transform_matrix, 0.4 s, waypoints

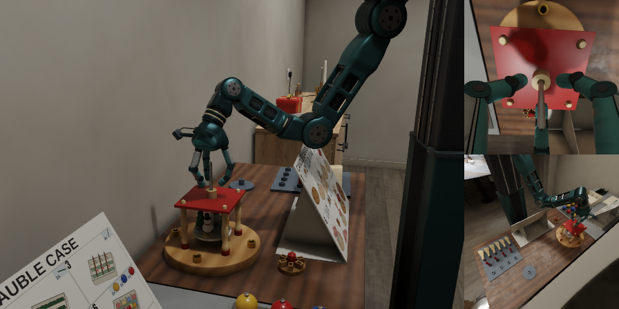R 519 159 216, 1 -1 -100, -62 -78 0, 43, tips 0 -30 152, 26 15 152, -26 15 152. Base. Camera 341 1203 612, 11 -95 -29, -99 -11 -1
matrix: 0.784 -0.620 0.012 0.519 -0.620 -0.784 -0.010 0.159 0.016 0.001 -1.000 0.216; gripper: 0.043; thumb: 0.000 -0.030 0.152; index: 0.026 0.015 0.152; middle: -0.026 0.015 0.152
base: 0.000 0.000 0.000

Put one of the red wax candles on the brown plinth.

matrix: 0.784 -0.620 0.006 0.519 -0.620 -0.784 -0.011 0.158 0.011 0.005 -1.000 0.272; index: 0.026 0.016 0.152; middle: -0.025 0.015 0.152
